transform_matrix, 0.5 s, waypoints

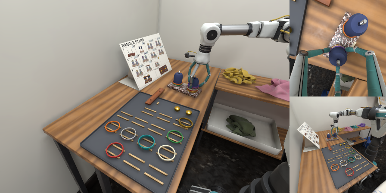R 409 -413 59, 7 0 -100, -15 -99 -1, 60, tips 0 -36 199, 32 18 199, -32 18 199. Camera 270 389 485, 42 -71 -56, -85 -52 1
matrix: 0.985 -0.154 0.074 0.409 -0.155 -0.988 0.003 -0.413 0.072 -0.015 -0.997 0.059; gripper: 0.060; thumb: 0.000 -0.036 0.199; index: 0.032 0.018 0.199; middle: -0.032 0.018 0.199

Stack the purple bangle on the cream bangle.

matrix: 0.983 -0.163 0.081 0.409 -0.164 -0.986 0.005 -0.414 0.079 -0.018 -0.997 0.052; gripper: 0.067; thumb: 0.000 -0.039 0.199; index: 0.036 0.020 0.199; middle: -0.035 0.020 0.199
